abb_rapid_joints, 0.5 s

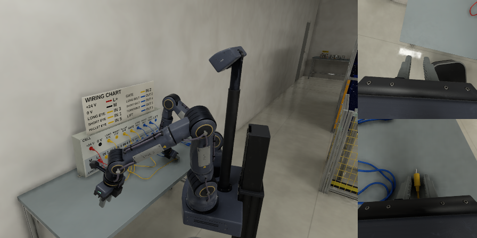R joints -7 54 -23 111 -58 53 164, 337 -376 17, -33 -62 -71, -88 47 0, 26. L joints 33 1 3 106 -3 47 -43, 407 409 254, 36 -7 -93, -20 -98 0, 26. Torso joints 531. Base. Camera -49 1029 890, 24 -90 -37, -96 -27 2
T_ROB_R: MoveAbsJ [-7.2,54.5,-23.0,111.4,-57.8,52.6,164.0], vmax, fine, tool0;
T_ROB_R: g_MoveTo 25.6;
T_ROB_L: MoveAbsJ [32.6,0.8,3.3,106.4,-3.0,46.6,-43.3], vmax, fine, tool0;
T_ROB_L: g_MoveTo 25.6;
Set_torso [530.9];
Set_base [0.0,0.0,0.0];

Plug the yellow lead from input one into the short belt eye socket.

T_ROB_R: MoveAbsJ [-7.2,54.6,-23.0,111.3,-57.8,52.6,164.0], vmax, fine, tool0;
T_ROB_R: g_MoveTo 0.0;
Set_base [0.0,0.1,0.0];
